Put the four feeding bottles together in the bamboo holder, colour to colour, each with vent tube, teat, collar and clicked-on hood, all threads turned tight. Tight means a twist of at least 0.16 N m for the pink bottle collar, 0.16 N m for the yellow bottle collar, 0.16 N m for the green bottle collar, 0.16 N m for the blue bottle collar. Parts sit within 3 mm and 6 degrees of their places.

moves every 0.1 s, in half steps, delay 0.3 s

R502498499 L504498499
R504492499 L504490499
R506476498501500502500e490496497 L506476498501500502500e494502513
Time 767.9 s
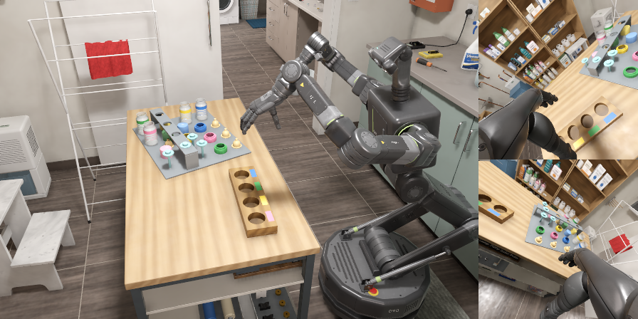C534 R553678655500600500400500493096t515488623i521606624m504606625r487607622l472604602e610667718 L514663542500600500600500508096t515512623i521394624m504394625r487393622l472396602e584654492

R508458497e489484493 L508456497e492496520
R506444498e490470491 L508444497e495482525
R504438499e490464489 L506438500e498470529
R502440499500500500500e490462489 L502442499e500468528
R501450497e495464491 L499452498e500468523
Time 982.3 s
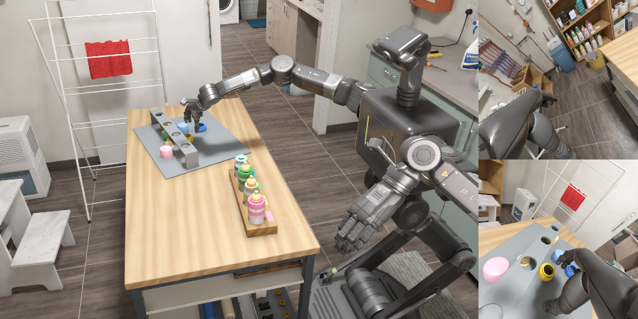C534 R442707631485599502446491584074t515502625i524592625m506591625r490540566l479539560e540644621 L563657407500600500589500545096t515512623i521394624m504394625r487393622l472396602e644650386

R496524506500488504500
R498510501
hold
hold
hold
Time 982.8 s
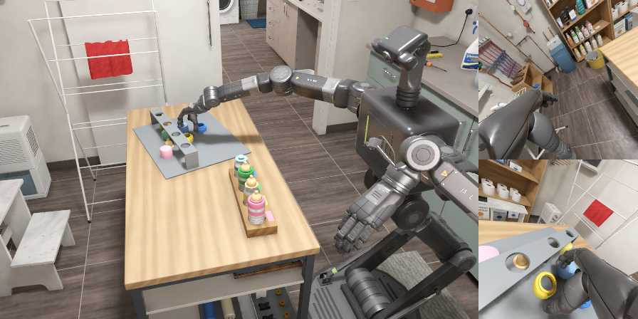C534 R436719643482598497424488563074t515502625i524592625m506591625r490540566l479539560e540655622 L563657407500600500589500545096t515512623i521394624m504394625r487393622l472396602e644650386

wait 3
R501498497
hold
R501496497
hold
hold
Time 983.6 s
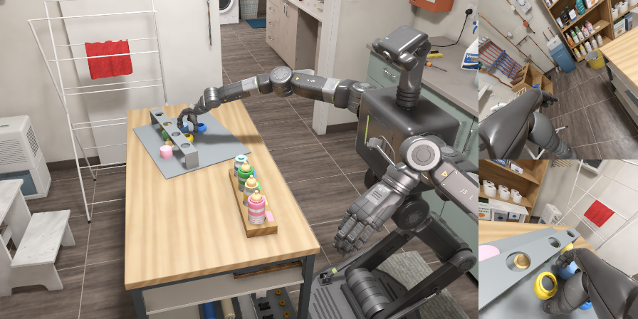C534 R436720642482598497423488563074t515502625i524592625m506591625r490540566l479539560e540656622 L563657407500600500589500545096t515512623i521394624m504394625r487393622l472396602e644650386

hold
R498514501500498500500
R496528500
R495536498
R496532500
R494528500
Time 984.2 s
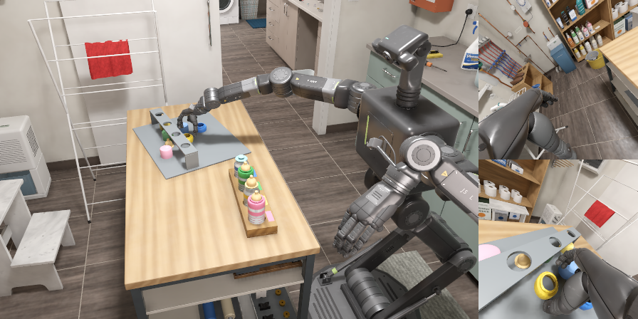C534 R436721642482598496423488563074t515502625i524592625m506591625r490540566l479539560e540656622 L563657407500600500589500545096t515512623i521394624m504394625r487393622l472396602e644650386

R496524500
R497514499
hold
hold
R502498499
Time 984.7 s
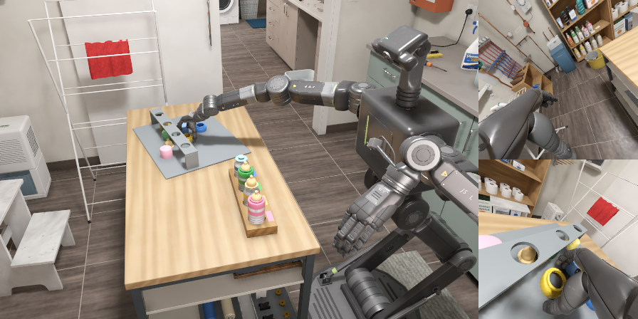C534 R434729642482598496423488562074t515502625i524592625m506591625r490540566l479539560e537663617 L563657407500600500589500545096t515512623i521394624m504394625r487393622l472396602e644650386

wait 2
Rt500504500i500495500m500495500
hold
Rm500495500
Rt500504500i500495500m500495500
Ri500495500m500495500
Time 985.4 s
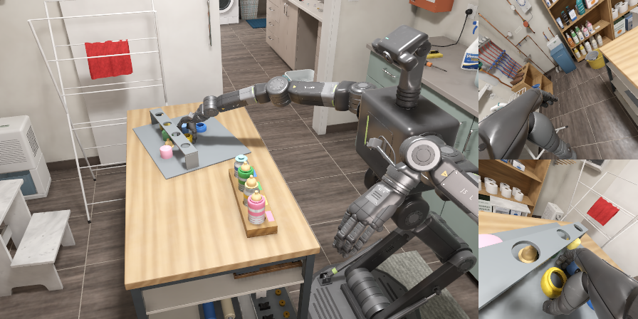C534 R434729642482598497423488562073t515502625i524591626m506590625r490540566l479539560e537663616 L563657407500600500589500545096t515512623i521394624m504394625r487393622l472396602e644650386

Rt500504500i500495500m500495500
Rt500504500i500495500m500495500
Rt500504500i500495500m501495500
Rt500504500i500495500m501495500
Rt500500499i500499500m501500500
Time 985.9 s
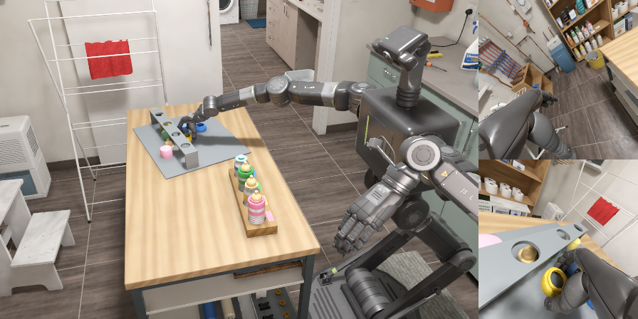C534 R434729642482598497423488562059t515508625i524583625m506582625r490540566l479539560e537663616 L563657407500600500589500545096t515512623i521394624m504394625r487393622l472396602e644650386

Rt500512499i499495499m500495499r500500499l500500499
Rt501525496i499490498m499490497r500500497l501500497
Rt502533494i498485498m499485496
Rr500500497l501501497
R502482499500498500500t503533493i498482497m500483495r500500497l501500497
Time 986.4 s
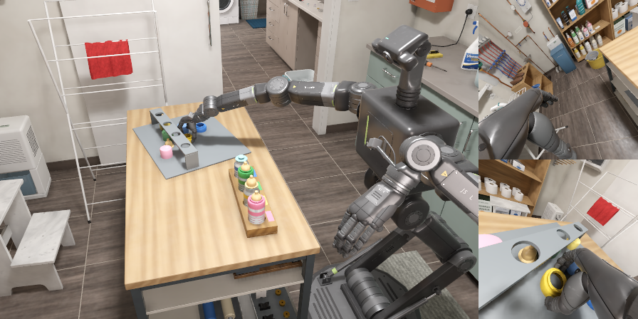C534 R434729642482598497423488562055t515509624i524579626m507579625r490540566l479539560e537663616 L563657407500600500589500545096t515512623i521394624m504394625r487393622l472396602e644650386

R502452499500494500500r500500497
R508424488500486500500r500500497l500500498
R522408466500474500500
R540412440500468500500m499483496r500501497l500501498
R557432413500466500500
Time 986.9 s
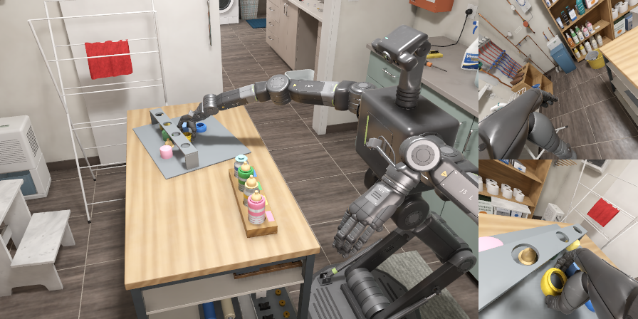C534 R434726642482598496422488561051t515512624i524578625m506578625r491540561l480539555e538661618 L563657407500600500589500545096t515512623i521394624m504394625r487393622l472396602e644650386

R570454389500466500500e561456561
R574468379499466498500i499483497r499501498l500501499
R576470376499468498500
R574472377499468498500
R572472377497468499500i498484497r500502499l500501499
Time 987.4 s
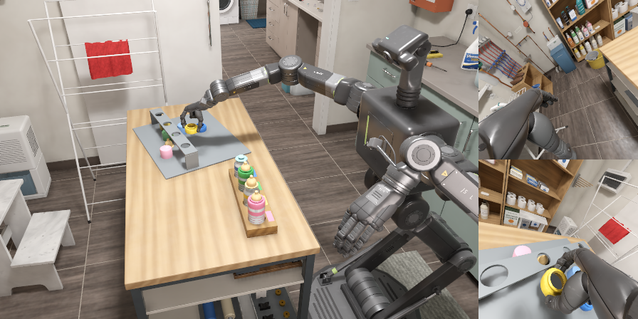C534 R444708625483598493409487540051t515512624i524577625m506578625r491541558l479540552e550647634 L563657407500600500589500545096t515512623i521394624m504394625r487393622l472396602e644650386

R572472377497468499500
R574472377499466498500e507484502
R573472375499466498500e499482496
R574472377499468498500
R572472377499468498500
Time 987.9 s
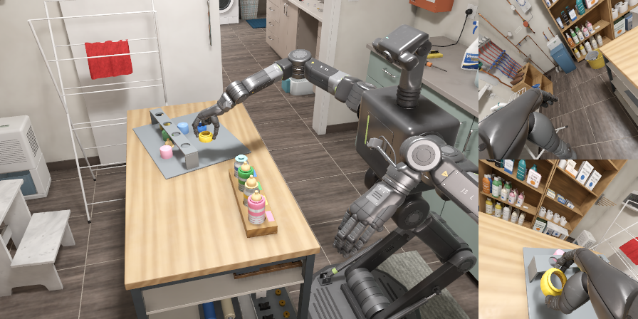C534 R461702598485598489402487517051t515512624i524577625m506578625r490542556l478541551e559644641 L563657407500600500589500545096t515512623i521394624m504394625r487393622l472396602e644650386

R574472377499466498500
R573472375499466498500e472474472
R573472379499468498500
R572470377499468498500
R572474377499468498500
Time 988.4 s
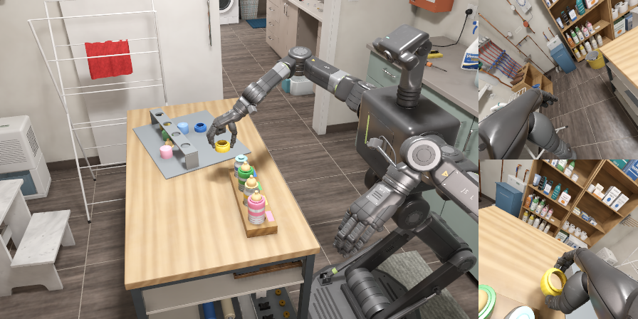C534 R481694564489598485402487486051t515512624i524577625m506578625r490543556l478542551e556640639 L563657407500600500589500545096t515512623i521394624m504394625r487393622l472396602e644650386

R571478380499468498500e458466443
R565486393498468501500
R546502423498474501500
R526514456499482498500
R512514481499490498500
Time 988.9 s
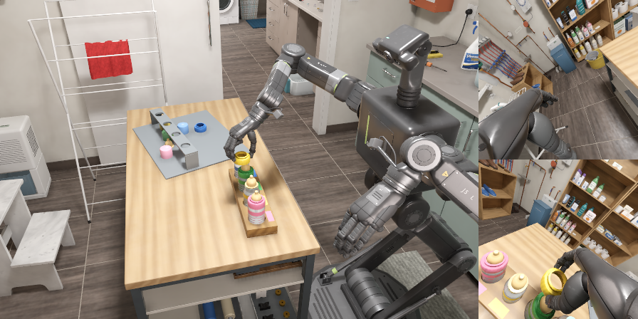C534 R499688534495598483409488460051t515512624i524577625m506578625r490543556l478542551e547633627 L563657407500600500589500545096t515512623i521394624m504394625r487393622l472396602e644650386

R504506494
R502502499498498501500
hold
hold
hold
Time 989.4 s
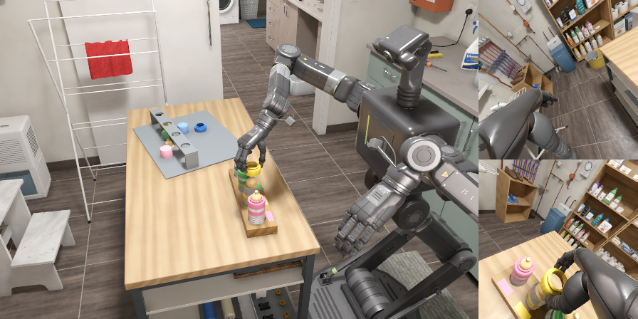C534 R506689522498598482416488447051t515512624i524577625m506578625r490543556l478542551e542632621 L563657407500600500589500545096t515512623i521394624m504394625r487393622l472396602e644650386

hold
hold
hold
R500498504
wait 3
R496516501499500498500
R493532498
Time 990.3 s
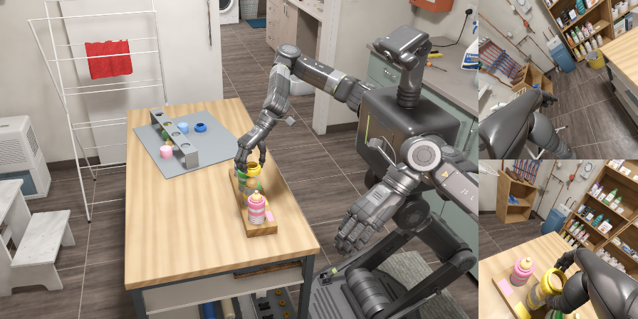C534 R506689522497598482416488447051t515512624i524577625m506578625r490543556l478542551e542632621 L563657407500600500589500545096t515512623i521394624m504394625r487393622l472396602e644650386

R496540500499500498500
R498538501499500498500
R501536502
R501536502
R501534502
R501530502
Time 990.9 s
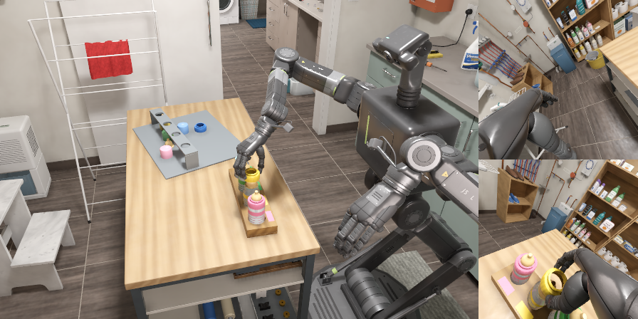C534 R505695521499598481416489447051t515512624i524577625m506578625r490543556l478542551e541636620 L563657407500600500589500545096t515512623i521394624m504394625r487393622l472396602e644650386

R501526502
R501524502e496506495
Re497500499
R499506503
hold
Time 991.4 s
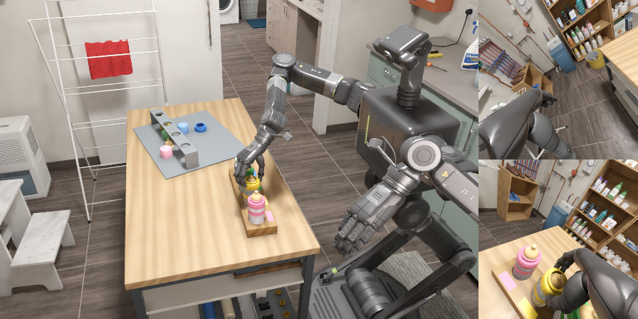C534 R505704521499598481416489447051t515512624i524577625m506578625r490543556l478542551e539641620 L563657407500600500589500545096t515512623i521394624m504394625r487393622l472396602e644650386

R499506503
hold
R501504502t501517498i499492499m500492498
R499502503t499500500i500499500m500499500
R499498503t500499500i500501500m500501500
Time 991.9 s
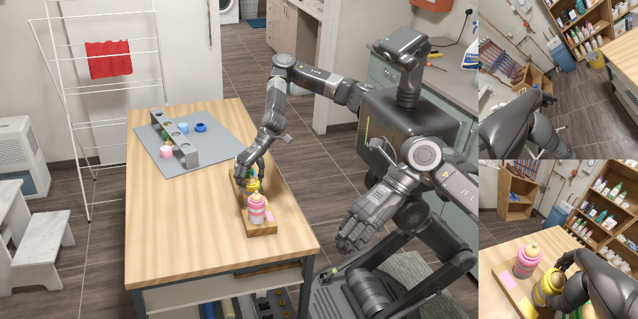C534 R505706521499598481416489447051t515511624i524577625m506577625r490543556l478542551e539640619 L563657407500600500589500545096t515512623i521394624m504394625r487393622l472396602e644650386

R499496503t500499500i500502500m500502500
R501494502506500500500t500499500i500502500m500502500
R502492499517500500500t500498500i500503500m500503500
R501494497525500499500t500494500i500508500m500508500r500499504l500499503
R501496497527500498500i500509500m500509500
R501498497521490499500t500497500r500498507l501498506
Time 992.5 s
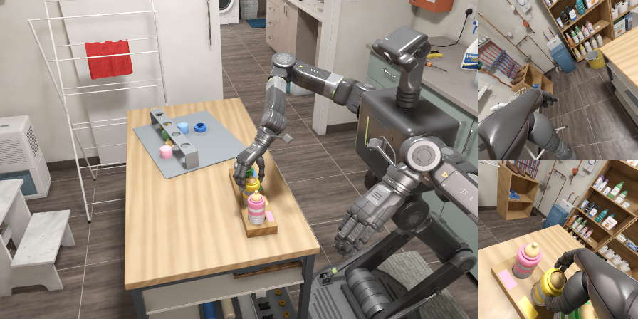C534 R505705522499599484416491447056t515508624i524580626m506580625r490543556l478542551e539640619 L563657407500600500589500545096t515512623i521394624m504394625r487393622l472396602e644650386

R502502499511470500500
R501502502503456501500t500501500r500500503l500500503
R500502504500450500500r500500502l500500502
R500498504500460500500r500500502l500500502
R501498502498478501500e505494507
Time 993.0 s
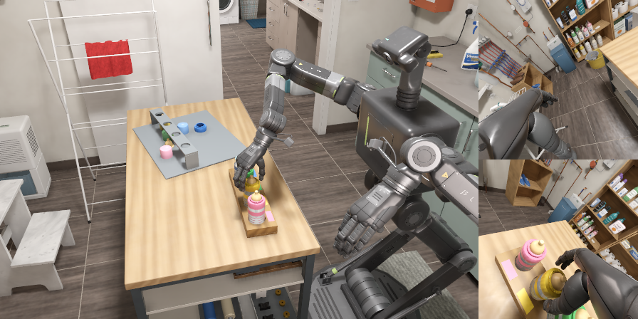C534 R505705521500600501423500436070t515503624i524589626m506589625r490541563l479540557e536634612 L563657406500600500589500545096t515512623i521394624m504394625r487393622l472396602e644650386

hold
Rr500499501l500499501
hold
Rt500503500i500498500m501497500
R499498503t500505500i500496500m501495500
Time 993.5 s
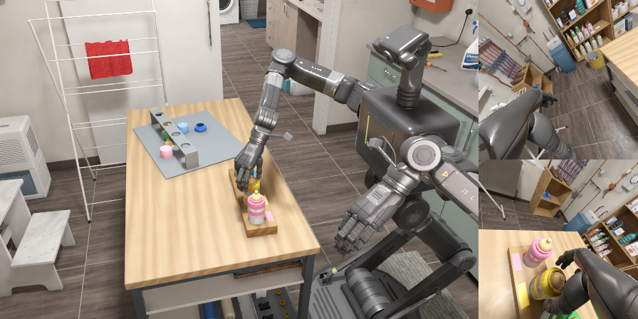C534 R505705521499600500440500420070t515504624i524589626m506589625r490541565l479540559e538633614 L563657407500600500589500545096t515512623i521394624m504394625r487393622l472396602e644650386

Ri500496500
Rt500505500i500495500m500495500
Rt500504500i500495500m500495500
Rt500504500i500495500m500495500
Rt500504500i500495500m500495500
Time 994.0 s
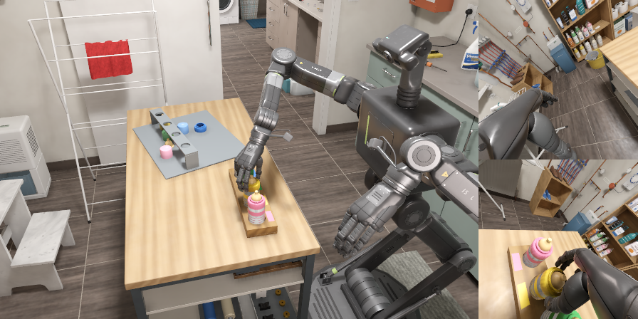C534 R505705522499600500440500420061t515509624i524585626m507585625r490540566l478539560e538634614 L563657407500600500589500545096t515512623i521394624m504394625r487393622l472396602e644650386

Rt500499500i500495500m499500500
Rt500501500i500499500m500499500
Rt501520498i499492499m500491498r500500499l501501498
Rt503540490i498483497m500481495r500500497
Rt505551482i498475494m499475491l501500497
R501500502500504500500t504549482r500500497l501500497
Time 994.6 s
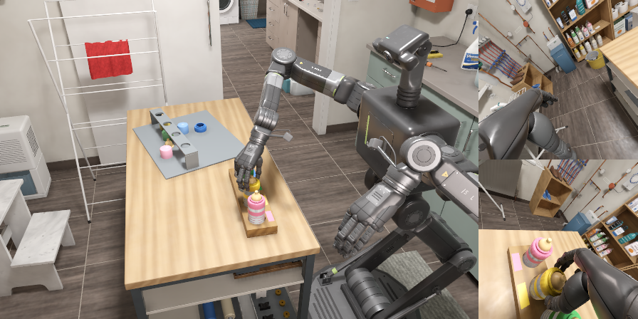C534 R505705521499600500440500420055t515510624i524579626m506581625r490540566l478539560e538634614 L563657407500600500589500545096t515512623i521394624m504394625r487393622l472396602e644650386

R501504502500524500500t504550481i497472493m499472490r500500497
R501508502500550500500r500500497l500500498
R501510502502580499500r500500497l500500498e476528469
R501510502501606497500e465526440
R499510503499620498500t506549481r500501497l500501498e461514412
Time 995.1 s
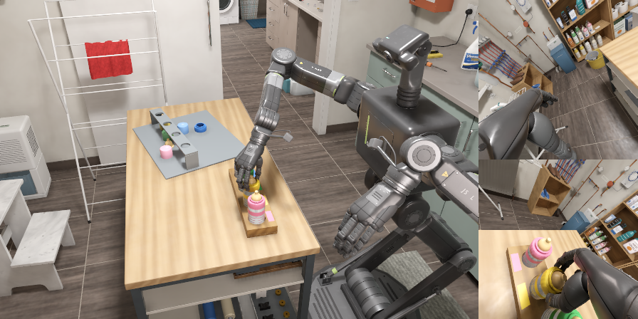C534 R505705522500600500435500424050t515514624i524579625m506580625r490540562l479539556e538634614 L563657407500600500589500545096t515512623i521394624m504394625r487393622l472396602e644650386

R499510503500626500500e462502392
R501510502502628499500e467494378
R501510504502628499500m499473491r499501498l500501498e476498379
R501510504502628499500e485496386
R501510504502628499500e500476385
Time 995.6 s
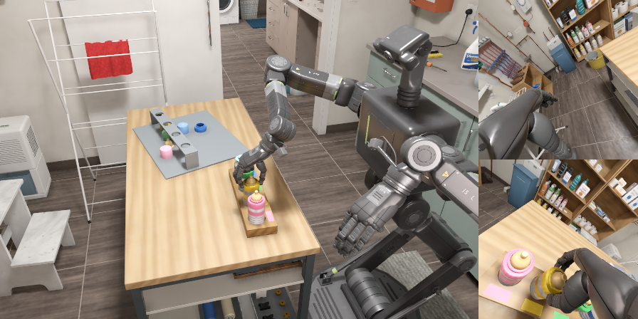C534 R505706521500600499400500500049t514514624i524579625m506579625r491540558l479540553e530636599 L563657407500600500589500545096t515512623i521394624m504394625r487393622l472396602e644650386

R501510504502628499500r500502499l500501499e504482396
R501510502502628499500e501512423
R501510504501626497500e499528445
R501510504499626498500e500522453
R501510502499628498500e500524470
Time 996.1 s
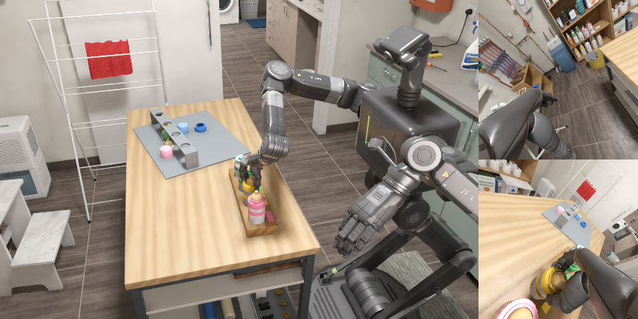C534 R505706521499600499454500589049t515514624i523579625m505579625r490542556l478541551e528632572 L563657407500600500589500545096t515512623i521394624m504394625r487393622l472396602e644650386

R501510502499628498500
R501510502499626498500
R501510502499628498500
R501510502500628500500
R501510502498628501500
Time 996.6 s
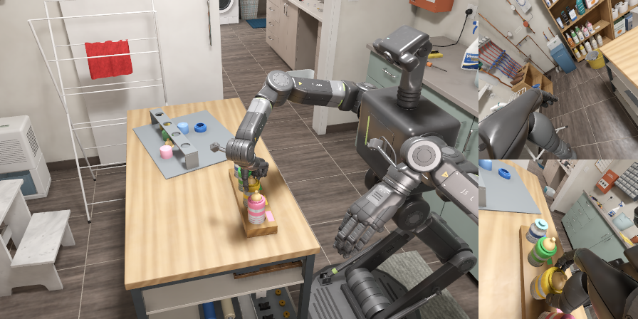C534 R505706521499600500556500583049t515514624i523579625m505579625r490543556l478542551e528638563 L563657407500600500589500545096t515512623i521394624m504394625r487393622l472396602e644650386

R501510504498626501500
R501510502497626499500
R501510502497606499500
R501508502497582499500
R501508502499546498500
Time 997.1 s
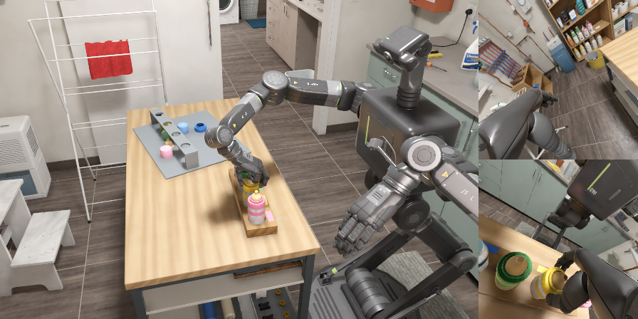C534 R505706521499600501599501489049t515514624i523579625m505579625r490543556l478542551e526642578 L563657407500600500589500545096t515512623i521394624m504394625r487393622l472396602e644650386

R499508503499520498500
hold
hold
hold
R501504504t502530493i499485497m500485496
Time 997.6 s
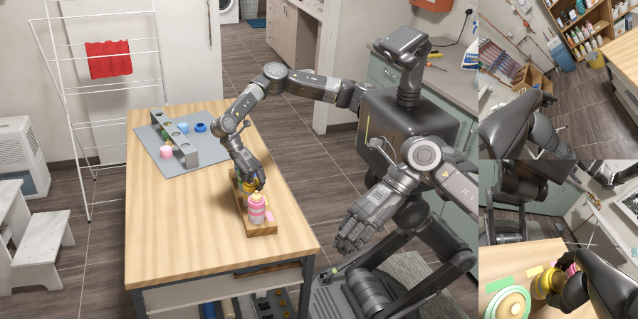C534 R505706521500600500577500436049t515514624i523578625m505579625r490543556l478542551e528640593 L563657407500600500589500545096t515512623i521394624m504394625r487393622l472396602e644650386

R501500502t500503500i500498500m500498500
R501498502t500499500i500501500m500501500
R501494502500496500500t500499500i500502500m500502500
R501496504500476500500t500499500i500502500m500502500
R501500502498450501500t500499500i500502500m500502500
R501502502500416500500t500493499i500507500m500507500r500499502l500499501
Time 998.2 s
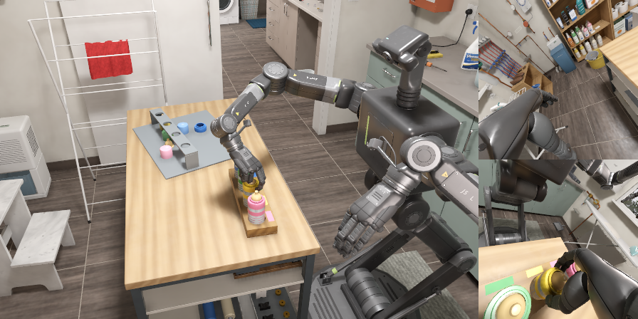C534 R505706521500600500576500435053t515511625i524579625m505580625r490543556l478542551e529640594 L563657407500600500589500545096t515512623i521394624m504394625r487393622l472396602e644650386

R500500500501392502500t500491499i500511500m500511500r500498506l501498505
R500498500500378500500t500494500i500508500m501508500r500499505l500498504
R501498502500374500500i500502500m501502500r500499503l501498504e501496404
R501498504502374499500t500501501r500498504l500499504
R501498504503372501500t500502500
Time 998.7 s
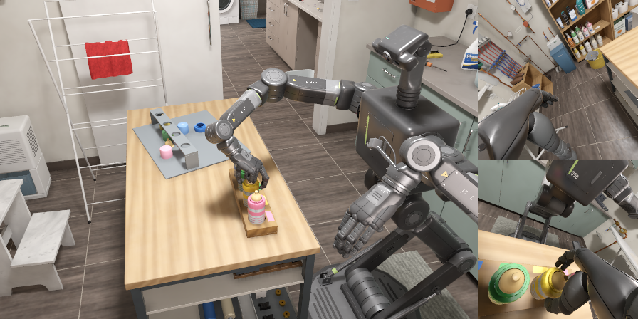C534 R505706522500600500598500482067t515505624i524587626m505588625r490542558l478541552e526643581 L563657407500600500589500545096t515512623i521394624m504394625r487393622l472396602e644650386

R501498504503374501500
R501498502501374502500r500500502l501500502
R501498502501374502500e508458497
R501498502500376500500r500501501
R501496504500374500500r500501501
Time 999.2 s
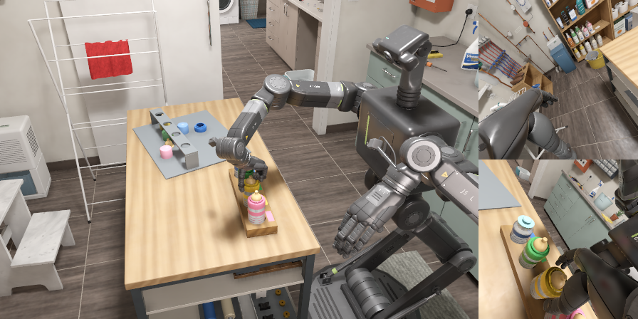C534 R505706521500600500563500578070t515504624i524590626m506590625r490539564l478539558e527640564 L563657407500600500589500545096t515512623i521394624m504394625r487393622l472396602e644650386

R501496504500376500500
R503498503500376500500
R501500502500374500500
R501498502500374500500e512472585
R501498502500376500500
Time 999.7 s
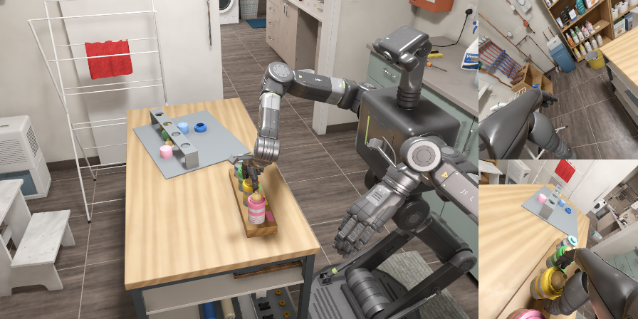C534 R505706521500600500461500592070t515504624i524589626m506590625r490540566l479539560e529630570 L563657407500600500589500545096t515512623i521394624m504394625r487393622l472396602e644650386

R503498501500376500500
R503500503500378500500
R499498503498384501500e529506600
R499498503498392501500
R499496503497406499500
